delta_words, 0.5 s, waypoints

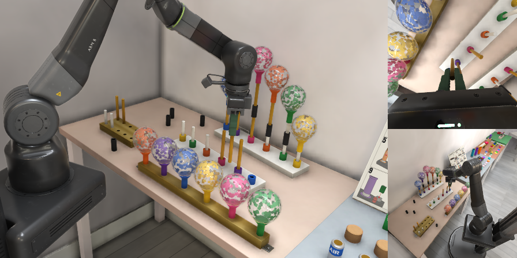R 136 471 981, 0 100 0, 7 0 100, 10. Base. Camera 661, 2 43 90, 100 -4 0

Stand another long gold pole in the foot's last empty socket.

R right 70 down 9 near 26 tipaway 0 close 10 B500500500
